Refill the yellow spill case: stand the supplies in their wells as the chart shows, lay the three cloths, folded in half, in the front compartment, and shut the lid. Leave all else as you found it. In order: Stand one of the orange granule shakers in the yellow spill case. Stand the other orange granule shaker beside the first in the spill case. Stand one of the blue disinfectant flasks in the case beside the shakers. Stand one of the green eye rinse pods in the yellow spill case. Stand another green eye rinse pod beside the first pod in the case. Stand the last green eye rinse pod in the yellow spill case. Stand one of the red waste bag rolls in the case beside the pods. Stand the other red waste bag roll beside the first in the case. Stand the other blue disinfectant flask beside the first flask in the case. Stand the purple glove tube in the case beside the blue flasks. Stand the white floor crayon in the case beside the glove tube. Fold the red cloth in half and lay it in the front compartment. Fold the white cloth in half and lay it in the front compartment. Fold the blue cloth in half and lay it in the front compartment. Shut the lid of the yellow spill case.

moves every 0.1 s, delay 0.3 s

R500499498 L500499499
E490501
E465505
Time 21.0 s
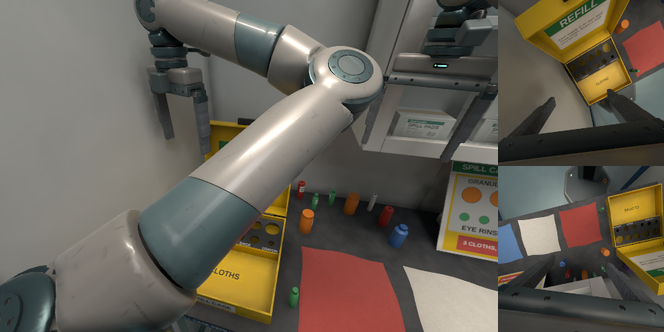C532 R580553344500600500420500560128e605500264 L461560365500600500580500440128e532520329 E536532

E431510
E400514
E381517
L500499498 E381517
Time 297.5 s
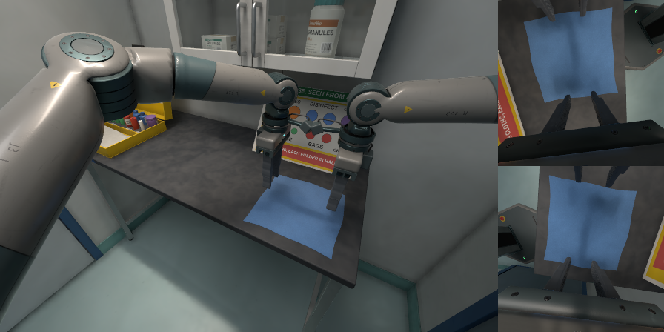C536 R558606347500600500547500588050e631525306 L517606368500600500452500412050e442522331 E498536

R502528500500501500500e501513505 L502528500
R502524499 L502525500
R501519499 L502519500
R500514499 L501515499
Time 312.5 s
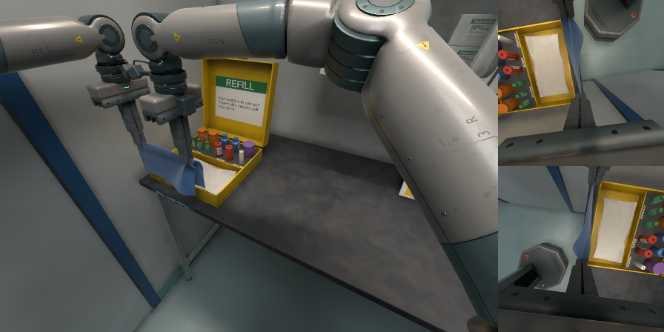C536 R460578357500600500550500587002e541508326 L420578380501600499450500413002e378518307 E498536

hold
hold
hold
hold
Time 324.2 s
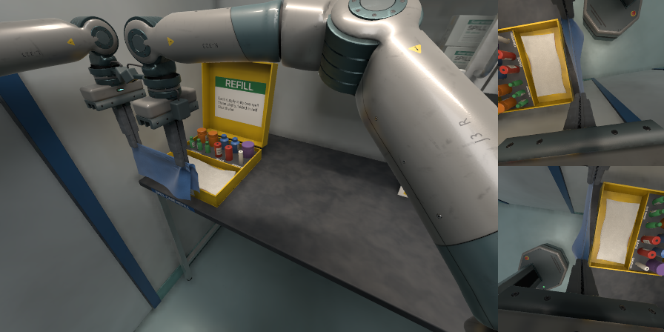C536 R457579355500600500550500587002e538510327 L417579378500600500450500413002e374520305 E498536

hold
hold
R501501499 L501500499
R501503499 L501502499
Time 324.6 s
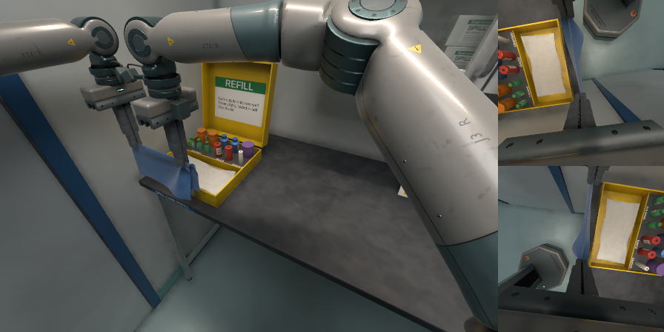C536 R457579355500600500550500587002e538510327 L417579378500600500450500413002e374520305 E498536

R501506499e496503500 L501505499
R501508499 L501508499
R502510499 L501510500
R502512499 L501512500
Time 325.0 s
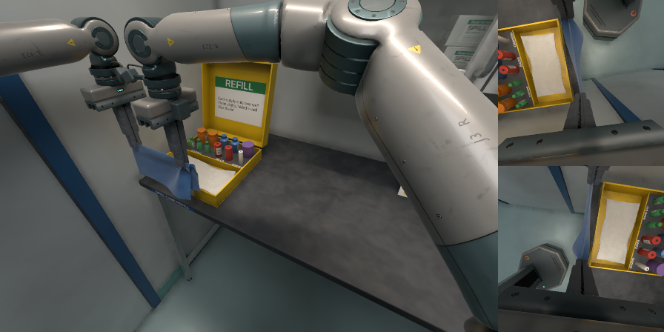C536 R457579356500600500550500587002e538510327 L417579378500600500450500413002e374520305 E498536

R502515499 L501515500
R502517499 L501517500e499506502
R502518499 L501518500
R502518500 L501517500
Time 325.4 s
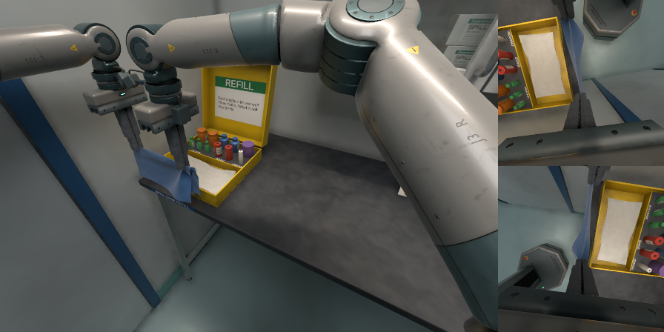C536 R457583356500600500550500587002e538511327 L417582379500600500450500413002e374522306 E498536

R503516502 L502516502
R504514504 L504514504
R506510508 L506510508
R509507511 L508507511
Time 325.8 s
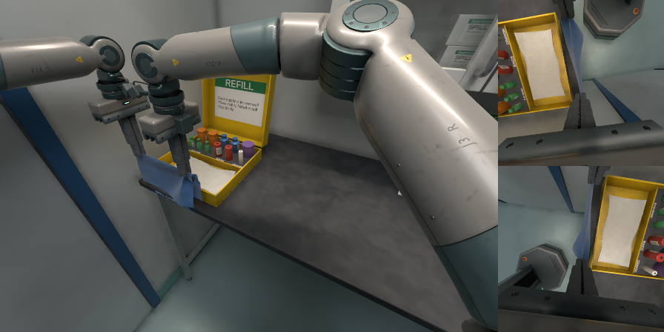C536 R458589356500600500550500587002e539513329 L418588379500600500450500413002e373523306 E498536

R510504513 L509504513
R511503514500500499500 L510503515
R511502515 L510502516
R511502516 L510501516
